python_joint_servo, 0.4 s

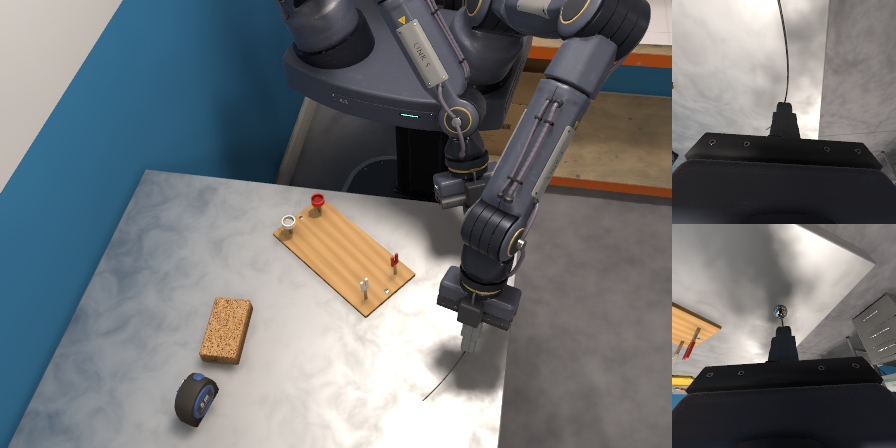R joints -58 69 -5 86 -47 23 63, 407 255 846, 39 25 -89, -55 84 0, 0. L joints 24 50 19 82 -49 39 14, 605 300 845, 28 -2 -96, 10 99 0, 0. Torso joints 520. Camera 1149 402 1879, -53 -30 -79, -37 92 -10
right.servo_j([-1.017, 1.205, -0.090, 1.499, -0.828, 0.393, 1.107])
right.gripper.move(0.000)
left.servo_j([0.412, 0.866, 0.337, 1.428, -0.849, 0.678, 0.237])
left.gripper.move(0.000)
torso.move(0.520)

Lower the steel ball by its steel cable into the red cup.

right.servo_j([-0.734, 0.928, 0.077, 1.771, -0.886, 0.343, 0.723])
left.servo_j([0.226, 0.732, 0.241, 1.547, -0.872, 0.713, 0.645])
